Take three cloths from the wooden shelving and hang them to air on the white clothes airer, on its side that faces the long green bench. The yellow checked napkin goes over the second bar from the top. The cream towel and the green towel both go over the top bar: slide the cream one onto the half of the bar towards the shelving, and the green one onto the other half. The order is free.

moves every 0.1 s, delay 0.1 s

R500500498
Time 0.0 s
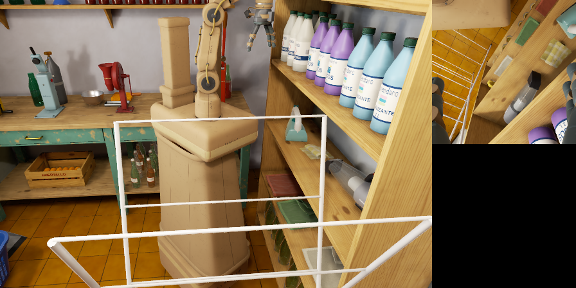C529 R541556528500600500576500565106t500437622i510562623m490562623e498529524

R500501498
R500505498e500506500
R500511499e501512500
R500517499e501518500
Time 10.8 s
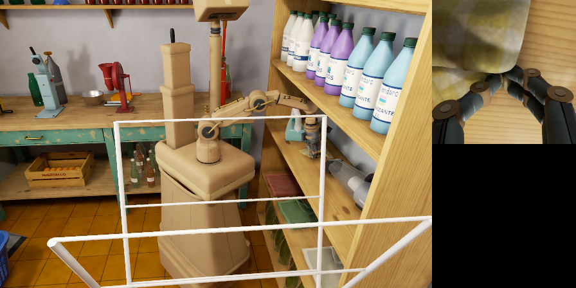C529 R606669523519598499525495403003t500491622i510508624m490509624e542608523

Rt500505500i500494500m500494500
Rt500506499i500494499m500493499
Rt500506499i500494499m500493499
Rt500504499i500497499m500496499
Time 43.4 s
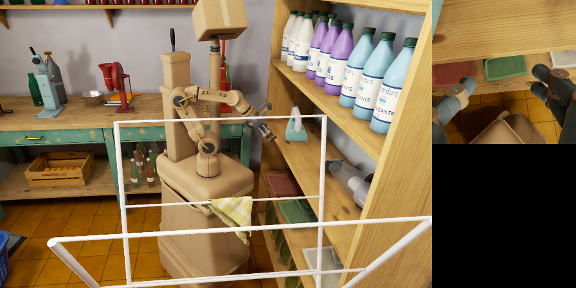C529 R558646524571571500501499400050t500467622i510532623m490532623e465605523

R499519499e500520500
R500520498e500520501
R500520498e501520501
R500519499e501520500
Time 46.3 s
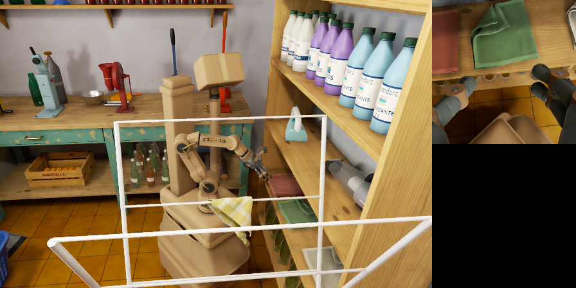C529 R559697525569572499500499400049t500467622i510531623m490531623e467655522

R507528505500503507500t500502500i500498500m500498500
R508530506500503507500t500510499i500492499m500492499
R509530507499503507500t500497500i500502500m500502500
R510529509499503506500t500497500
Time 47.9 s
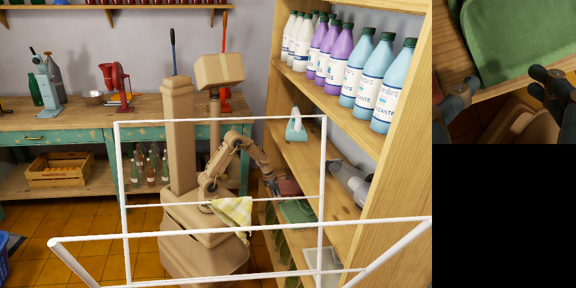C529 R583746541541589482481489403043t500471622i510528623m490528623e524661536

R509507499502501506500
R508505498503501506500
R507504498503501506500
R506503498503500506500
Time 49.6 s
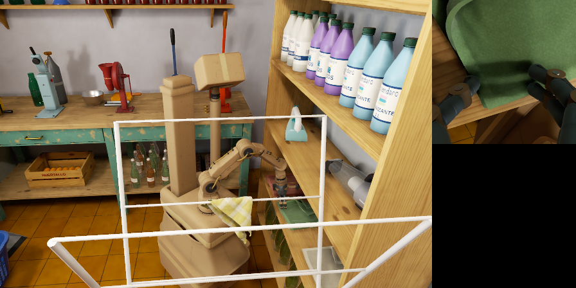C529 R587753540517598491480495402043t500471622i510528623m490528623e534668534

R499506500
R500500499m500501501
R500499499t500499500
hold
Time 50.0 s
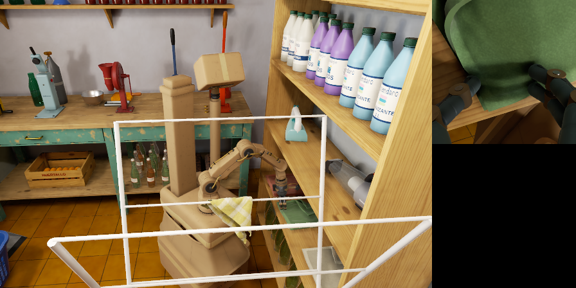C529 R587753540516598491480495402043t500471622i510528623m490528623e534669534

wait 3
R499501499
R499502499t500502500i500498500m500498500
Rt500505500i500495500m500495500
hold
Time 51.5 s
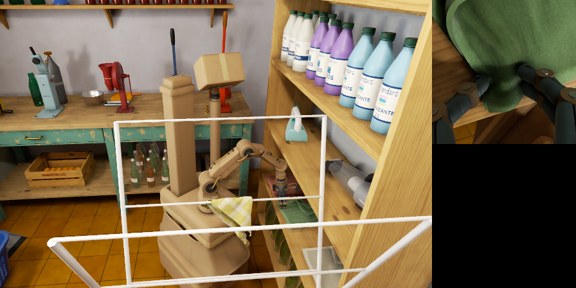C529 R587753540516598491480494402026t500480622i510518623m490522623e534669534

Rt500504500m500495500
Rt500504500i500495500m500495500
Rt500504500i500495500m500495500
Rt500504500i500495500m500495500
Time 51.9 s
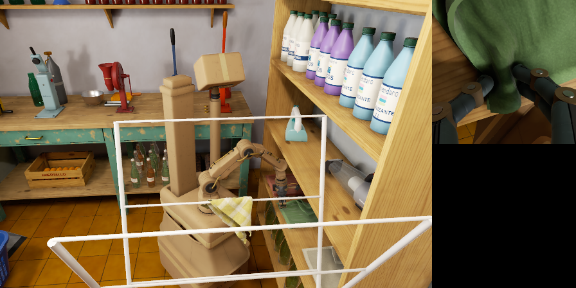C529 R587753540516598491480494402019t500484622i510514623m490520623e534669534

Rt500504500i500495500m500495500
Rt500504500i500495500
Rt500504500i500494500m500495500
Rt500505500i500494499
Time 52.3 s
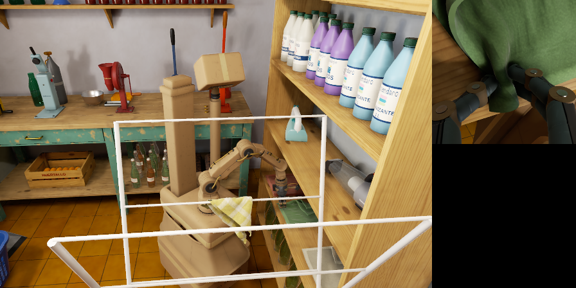C529 R587753540516598491480494402011t500488622i510509624m490516623e534669534

Rt500505500i500493499m500496500
Rt500506500i500493499m500495500
Rt500501499i500492499
Ri500497498m500495500
Rm500495500
Ri500498498m500495500
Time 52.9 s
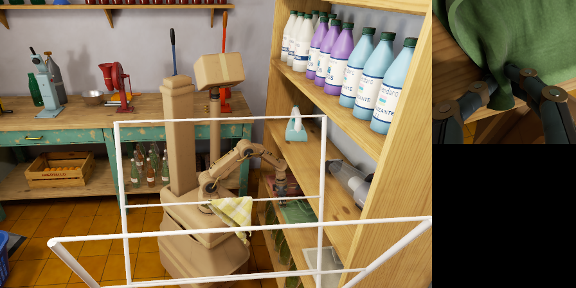C529 R587753540516598491480494402008t500488623i510507625m490512623e534669534

Rt500508497i500492497m500495498
Rt500521489i500482491m500486493
Rt500531479i500473484m500477487
Rt500533476i500471481m500475486
R499499499499500497500
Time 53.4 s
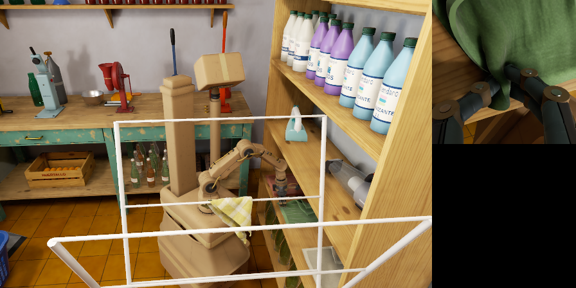C529 R587754540516598491480494402002t500491621i510506623m490508621e534669534

R498496499497500494500i500471482m500477487
R498494499496499492500
R497492499496498490500
R495490498496498490500
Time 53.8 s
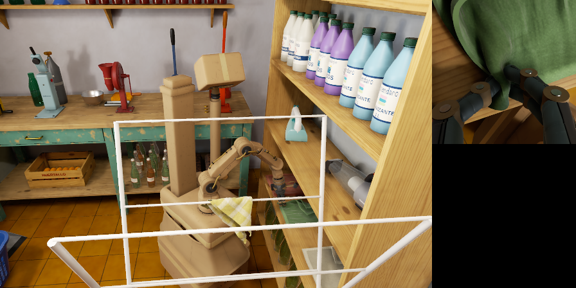C529 R587752540526596487480492402001t500491621i510506623m490508621e531666535

R494489499496497490500
R493488499496496491500
R492487500497496491500
R492488499498496492500
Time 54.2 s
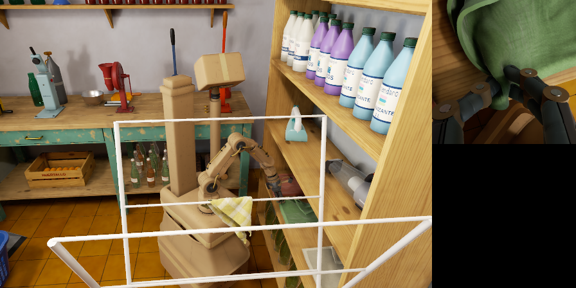C529 R584746540540590483484488402001t500491621i510506623m490508621e525661535

R492489499498495493500
R493491500498496494500
R495493500499497496500
R497497500499498498500
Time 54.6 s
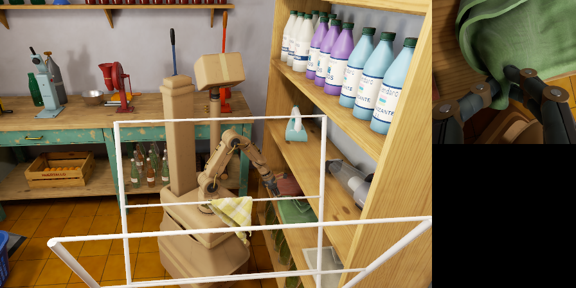C529 R581742540550585483489487401001t500491621i510506623m490507621e518657534

hold
R500500499
hold
hold
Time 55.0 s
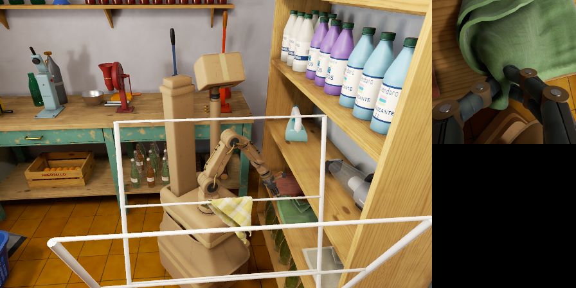C529 R581741540551584483490486401001t500491621i510506623m490507621e517656534

hold
R492492494500501500500
R483485489500502500500
R479480486500503501500
R478478484500504501500
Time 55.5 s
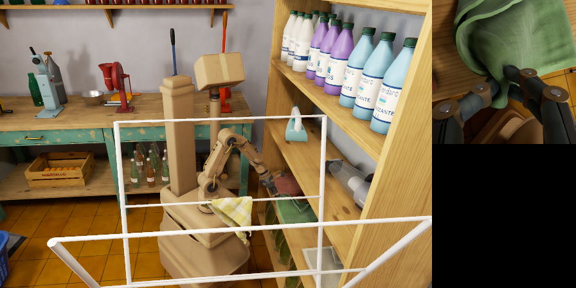C529 R577738538551584482488487402001t500491621i510506623m490507621e512654532

R478476482501504501500
R479474481501503500500
R482472482501503499500
R485470482501503499500
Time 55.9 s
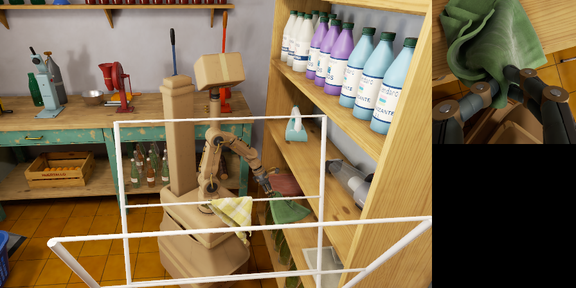C529 R568727530550584481483488402001t500491621i510505623m490508621e498650526

R489468482501503498500
R492467482501503497500
R494465482501502497500
R496464482502502496500
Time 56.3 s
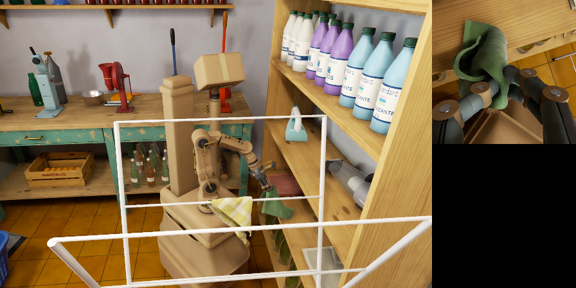C529 R562714523552583481479490403001t500491621i510505623m490508621e483650521

R497463483502502495500
R498462483501501495500
R499460482501501494500
R499460482502501493500
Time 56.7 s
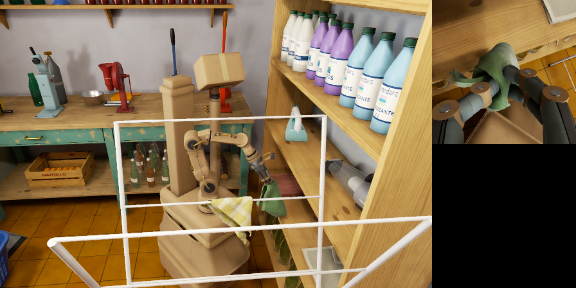C529 R561695515558579482477495403001t500491621i510505623m490508621e474652524

R498461483501501493500
R498462484500501493500
R498465486500501493500
R498471488500500494500
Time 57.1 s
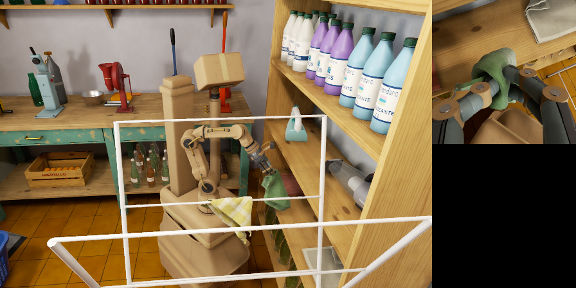C529 R560680509565574483475499403001t500491621i510505623m490507621e473653527

R499483493
hold
hold
hold
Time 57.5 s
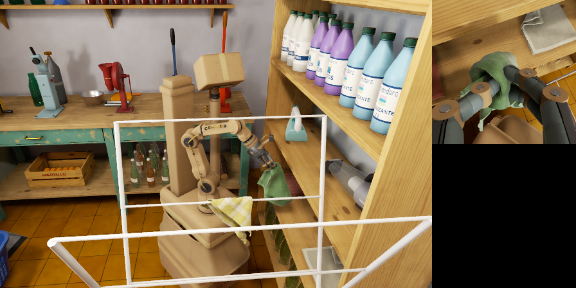C529 R560672506569571483476500403001t500491621i510505623m490507621e474653529

hold
hold
R500499498
R500496498e499496500
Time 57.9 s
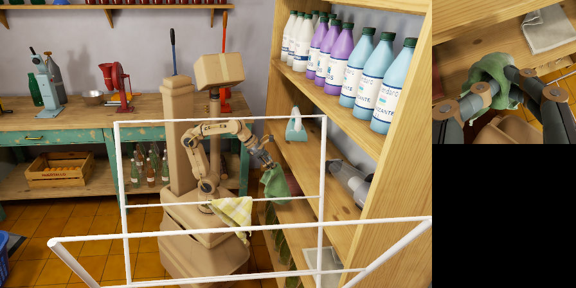C529 R560672506569571483476500403001t500491621i510505623m490507621e474653529

R500492499e499492500
R500489499e499488500
R500485499e499485500
R499481499e499482500
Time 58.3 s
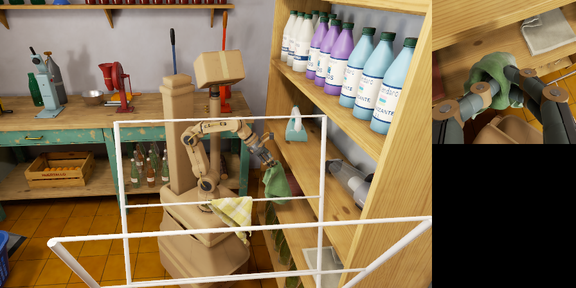C529 R560668506569571483475500403001t500491621i510505623m490507621e474648529

R499478499e500480500
R500475499e501479500
R500476499e501479500
R500479498e500480500
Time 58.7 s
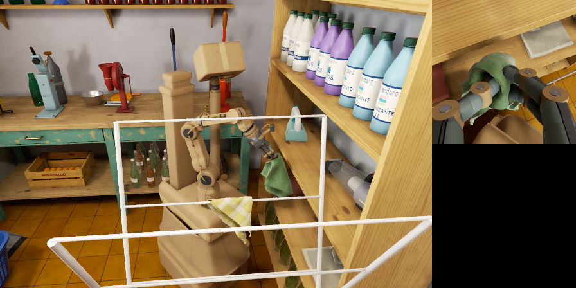C529 R560659506569571483476500403001t500491621i510505623m490507621e474641529

R500481498e500480500
R500480499501501499500e500480500
R500479499e500480500
R500480499500500500500e500480500
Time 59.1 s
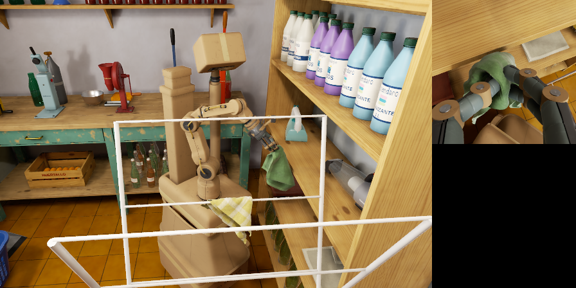C529 R560649506569571483475501403001t500491621i510505623m490507621e474632529

R500480499e500480500
R500481498e500480500
R500481498e499480500
R500480499e500480500
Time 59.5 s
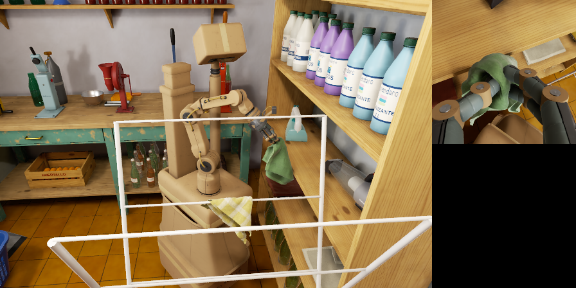C529 R560640506569571483475500403001t500491621i510505623m490507621e474623529

R500480499e500480500
R500480499e499480500
R500479498e500479500
R500478498e500479500
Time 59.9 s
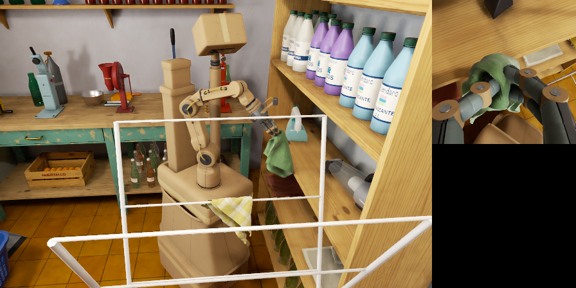C529 R560632506569571483475500403001t500491621i510505623m490507621e474614529

R499479499e499479500
R499480499e499479500
R500479498e500479500
R500479498e500479500
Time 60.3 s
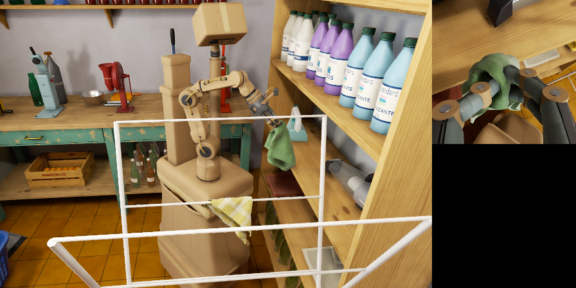C529 R560622506569571483475500403001t500491621i510505623m490507621e474605529

R500479499e500479500
R500478499e500479500
R500479498e500479500
R500479498e500479500
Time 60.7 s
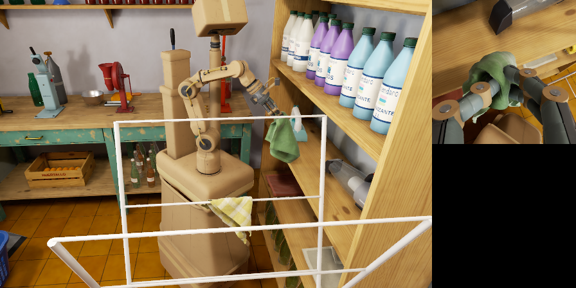C529 R560613506569571483475500403001t500491621i510505623m490507621e474595529

R500480499e499480500
R500480499e499480500
R500479498e500480500
R500480498e500480500
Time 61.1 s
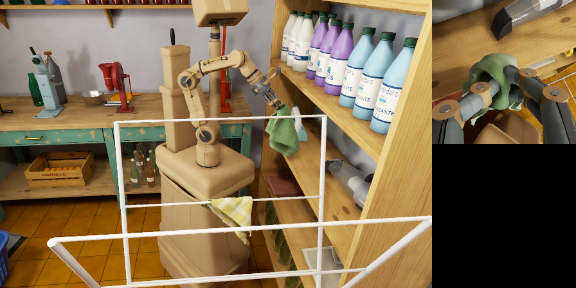C529 R560604506569571483475500403001t500491621i510505623m490507621e474586529

R500484499e498481500
R499487499e497482501
R499491498e498487501
R500495498
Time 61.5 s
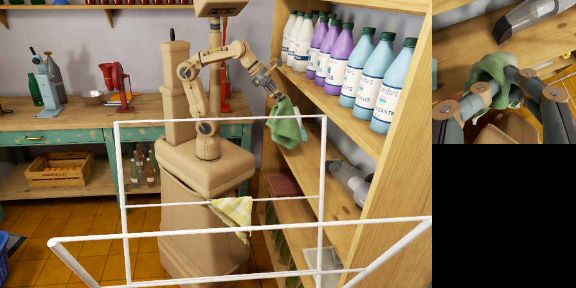C529 R560596506569571483475500403001t500491621i510505623m490507621e474577529

hold
hold
hold
hold
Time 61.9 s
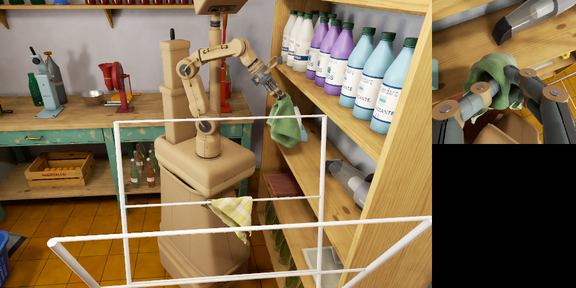C529 R560595506569571483475500403001t500491621i510505623m490507621e474576529

hold
R499499496
R494494487500504500500
R488490476499509499500
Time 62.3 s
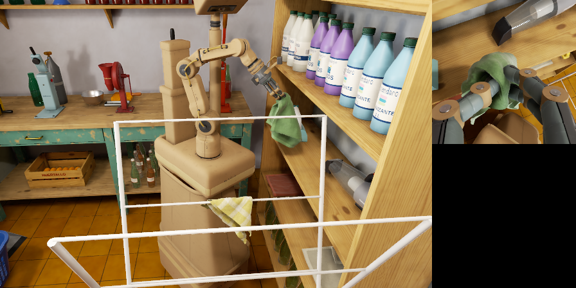C529 R560595506569571483475500403001t500491621i510505623m490507621e474576529

R483487469499512499500
R481485467498513500500
R479485465498514500500
R476485464498515499500t500530478
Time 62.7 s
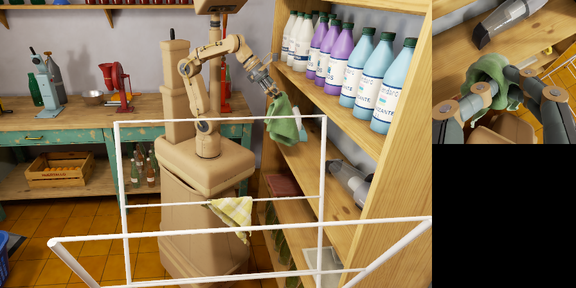C529 R553590494566570471460499408001t500491621i510505623m490508621e475576533

R474484465497516499500
R473484466497516499500
R472485466497516499500
R471486467496516498500
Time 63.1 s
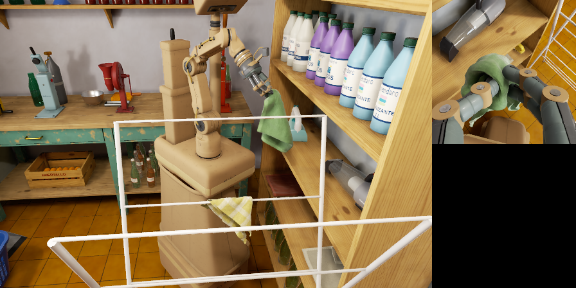C529 R542583480558567455441497419001t500492621i510505624m490508622e480576537

R469485468496516498500
R468485469496516498500
R468486469496516498500
R466486469495517498500
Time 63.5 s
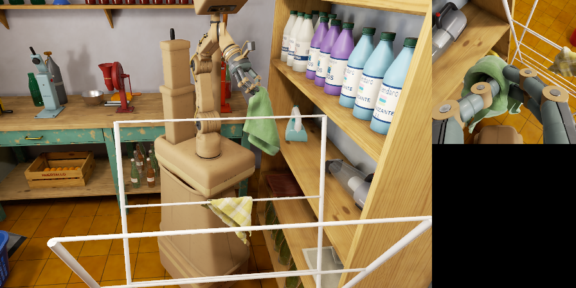C529 R529576466548563439424495435001t500492620i510506624m490508622e487575538

R464486468495517498500
R463485469495516498500
R461486469495516497500
R459486469495516496500
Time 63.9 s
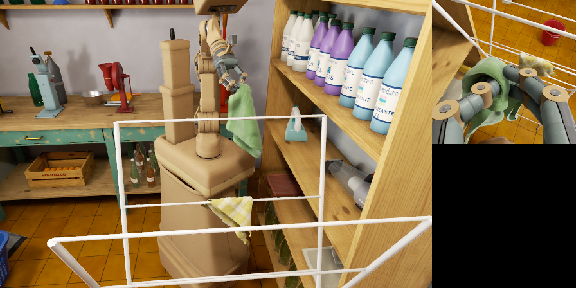C529 R512569452532556423410494458000t500492620i510506624m490508622e492574532

R458486470494516496500
R457487471493515497500
R458488470493514497500
R461488469492512496500
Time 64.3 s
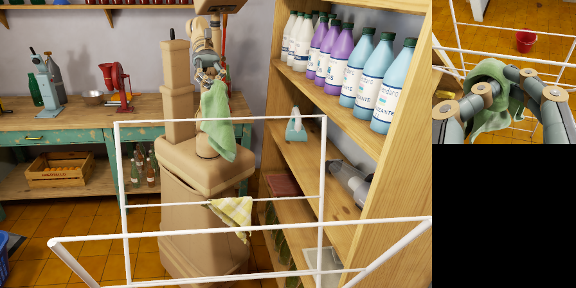C529 R495564441519548415403496476000t500493620i510506624m490509622e493573526

R466488467491510496500
R471489465490507497500
R478489460488505498500
R485490457486503498500t500528480
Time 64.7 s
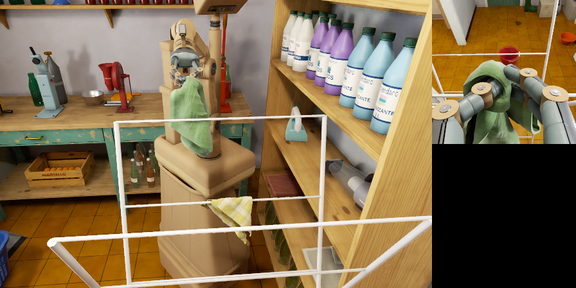C529 R480558427509537407401499490000t500493620i510506624m490509622e489574516

R492491454485501499500
R496491453484500499500
R499492453484500498500
R501493455484501498500
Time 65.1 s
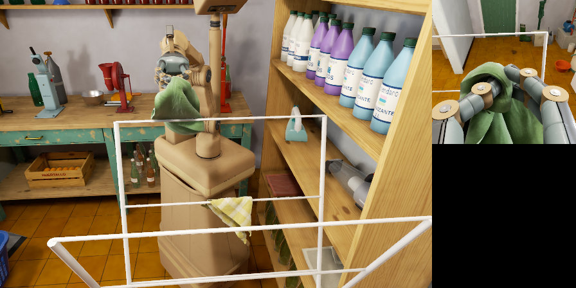C529 R475554408508516402400499492000t500493620i510506624m490509622e485577503

R502495459484502499500
R502498463484502499500
R502499469486503498500
R502500475489503498500
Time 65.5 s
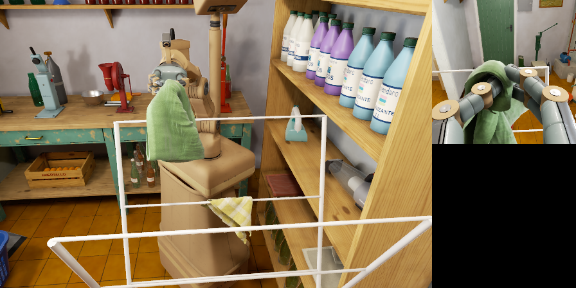C529 R475551391506494400400499494000t500493620i510506624m490509622e483585490

R502501485493502499500
hold
Ri500471481
hold
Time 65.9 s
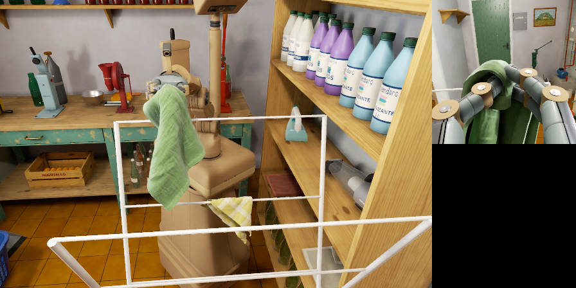C529 R476551384502483401400501498000t500493620i510506624m490509622e484590484

hold
hold
hold
hold
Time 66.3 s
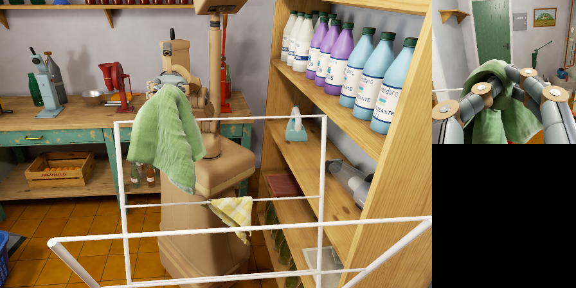C529 R476551384502483402400501498000t500493620i510506624m490509622e484590484

hold
R500503505504498501500
R500506511509497502500
R499509515512497503500
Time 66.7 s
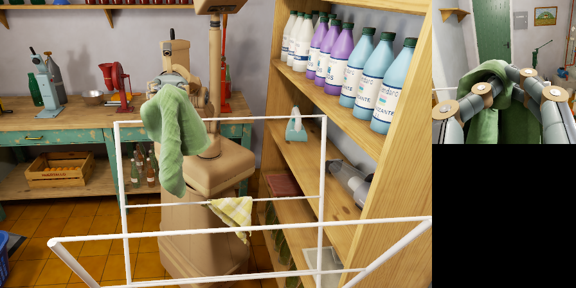C529 R476552385504485401400500496000t500493620i510506624m490509622e484589485

R499512518514497503500
R498514521516497502500
R498515523517498502500
R498516523517499501500
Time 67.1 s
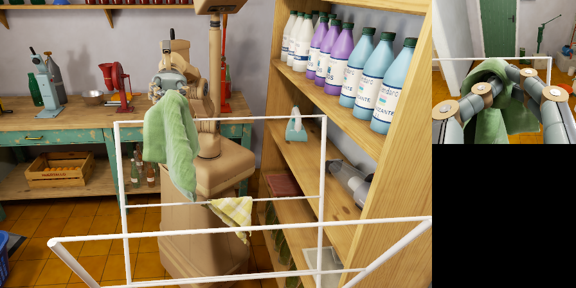C529 R475557393508506401400497491000t500493620i510506624m490509622e483584492

R498516523517500500500
R497514524516501500500
R497513525515501500500
R498510526513501500500
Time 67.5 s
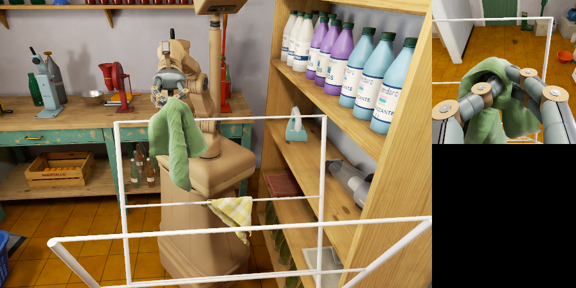C529 R474564404508530405400498491000t500493620i510506624m490509622e483581496

R497507527511501500500
R498506528510500500500
R498505528509500501500
R498505526507500501500
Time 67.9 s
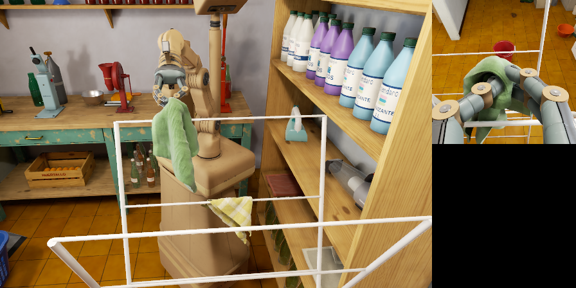C529 R473567416508545411400500492000t500493620i510506624m490509622e484578503

R499507524506499500500
R499509522506499500500
R499511519505500500500
R499513517503500500500
